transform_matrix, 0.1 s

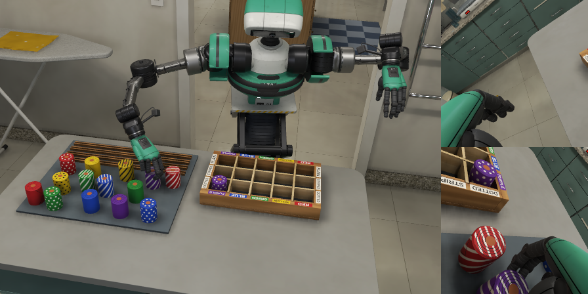R 548 -429 70, -1 0 -100, 76 65 0, 46, tips 15 15 124, 24 77 125, 6 76 125, -10 40 64, -21 39 58. L 443 363 293, 0 0 -100, -100 0 0, 96, tips 15 12 123, 21 -106 124, 4 -106 125, -13 -107 122, -28 -104 102. Base. Camera 1873 -212 1057, -83 1 -55, 0 100 2
right matrix: -0.655 0.756 -0.008 0.548 0.756 0.655 0.003 -0.429 0.008 -0.004 -1.000 0.070; gripper: 0.046; thumb: 0.015 0.015 0.124; index: 0.024 0.077 0.125; middle: 0.006 0.076 0.125; ring: -0.010 0.040 0.064; little: -0.021 0.039 0.058
left matrix: 0.000 -1.000 -0.001 0.443 -1.000 0.000 0.000 0.363 0.000 0.001 -1.000 0.293; gripper: 0.096; thumb: 0.015 0.012 0.123; index: 0.021 -0.106 0.124; middle: 0.004 -0.106 0.125; ring: -0.013 -0.107 0.122; little: -0.028 -0.104 0.102
base: 0.000 0.000 0.000

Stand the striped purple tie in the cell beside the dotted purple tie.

right matrix: -0.655 0.756 -0.008 0.548 0.756 0.655 0.003 -0.429 0.008 -0.004 -1.000 0.075; gripper: 0.031; thumb: 0.016 0.028 0.123; index: 0.024 0.069 0.124; middle: 0.006 0.068 0.123; ring: -0.010 0.040 0.061; little: -0.021 0.040 0.056
